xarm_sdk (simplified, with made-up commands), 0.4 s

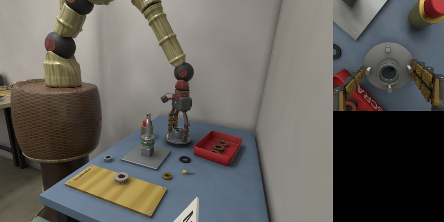R 608 -149 41, -1 0 -100, -38 92 1, 107. Base. Camera 522 -940 378, 3 96 -28, 100 -2 6
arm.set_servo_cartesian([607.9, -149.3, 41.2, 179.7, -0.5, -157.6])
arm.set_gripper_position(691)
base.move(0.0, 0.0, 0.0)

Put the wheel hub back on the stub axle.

arm.set_servo_cartesian([601.7, -157.5, 131.8, 179.8, -0.3, -157.5])
arm.set_gripper_position(632)
base.move(0.1, 0.1, 0.0)
